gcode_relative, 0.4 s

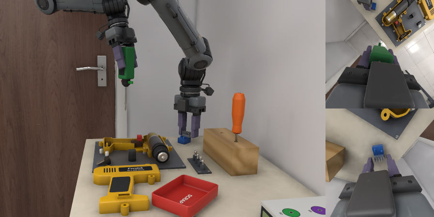R 391 70 26, 0 0 -100, -62 79 0, 40. L 197 172 240, 20 -26 -95, -76 -65 1, 46. Base. Camera 126 -878 297, 18 96 -19, 98 -18 2

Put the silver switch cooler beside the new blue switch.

T1 G91 G1 X-5.4 Y-0.8 Z37.2 A0.0 B0.0 C-1.2 S24.2
T2 G91 G1 X0.0 Y0.0 Z0.0 A0.0 B0.0 C0.0 S36.8
